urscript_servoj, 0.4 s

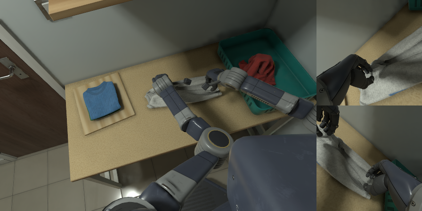R joints 50 54 -90 87 29 -59 43, 565 -199 869, 0 0 -100, 100 2 0, 21, tips 15 29 124, 21 64 126, 4 66 125, -12 64 122, -28 67 110. L joints -55 66 93 63 -54 -42 -25, 620 17 862, 0 0 -100, -99 11 0, 13, tips 15 -35 123, 21 -62 125, 4 -64 125, -13 -64 121, -28 -66 109. Torso joints 634. Base. Camera 111 115 1687, 46 -4 -88, -26 -96 -9
servoj([0.8764, 0.9372, -1.5704, 1.5119, 0.5111, -1.0276, 0.7488]) # right
rq_move(200) # right
set_thumb([0.015, 0.029, 0.124]) # right
set_index([0.021, 0.064, 0.126]) # right
set_middle([0.004, 0.066, 0.125]) # right
set_ring([-0.012, 0.064, 0.122]) # right
set_little([-0.028, 0.067, 0.110]) # right
servoj([-0.9599, 1.1467, 1.6178, 1.0929, -0.9369, -0.7336, -0.4432]) # left
rq_move(221) # left
set_thumb([0.015, -0.035, 0.123]) # left
set_index([0.021, -0.062, 0.125]) # left
set_middle([0.004, -0.064, 0.125]) # left
set_ring([-0.013, -0.064, 0.121]) # left
set_little([-0.028, -0.066, 0.109]) # left
set_torso([0.634])
set_base([0.000, 0.000, 0.0000])

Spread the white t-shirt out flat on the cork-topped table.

servoj([0.8688, 0.8654, -1.5947, 1.4488, 0.4293, -0.9734, 0.7833]) # right
rq_move(225) # right
set_thumb([0.015, 0.035, 0.124]) # right
set_index([0.021, 0.059, 0.125]) # right
set_middle([0.004, 0.061, 0.125]) # right
set_ring([-0.012, 0.061, 0.122]) # right
set_little([-0.028, 0.063, 0.110]) # right
servoj([-0.9696, 1.1037, 1.6321, 1.0396, -1.0353, -0.6567, -0.2385]) # left
rq_move(249) # left
set_thumb([0.015, -0.040, 0.123]) # left
set_index([0.021, -0.059, 0.125]) # left
set_middle([0.004, -0.061, 0.125]) # left
set_ring([-0.013, -0.061, 0.121]) # left
set_little([-0.027, -0.063, 0.109]) # left
set_base([0.000, 0.000, 0.0001])
